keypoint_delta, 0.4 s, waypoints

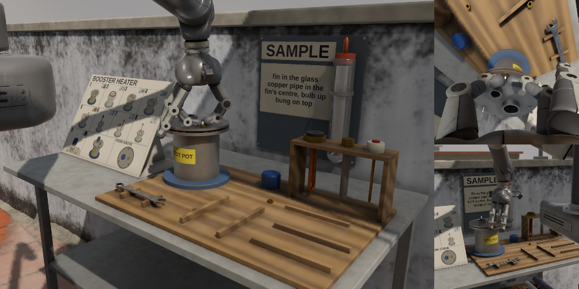R -38 204 961, 5 100 8, -97 7 -24, 5, tips 0 -17 159, 30 107 171, 0 11 161, -30 94 176. Base. Camera 385, 0 26 97, 100 0 0

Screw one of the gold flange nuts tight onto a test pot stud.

R501502498496498523503502476t500495500i500501499m500506500r500500500 B500500500
